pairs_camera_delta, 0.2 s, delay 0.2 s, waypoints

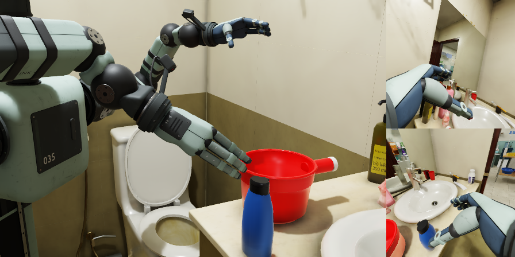R 50 37 634, 61 47 63, 57 29 -77, 81, tips 13 -10 103, 18 89 104, 3 90 105, -11 90 102. L 136 -229 960, 35 51 -79, -87 48 -8, 81, tips 13 10 103, 18 -89 104, 3 -89 105, -11 -90 102. Camera 451, 0 -96 -29

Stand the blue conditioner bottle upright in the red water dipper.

R: position x=+23 y=+22 z=+28 rotation rx=-4.6 ry=-1.1 rz=+1.9 | L: position x=+0 y=+0 z=+0 rotation rx=+0.0 ry=+0.1 rz=-0.1
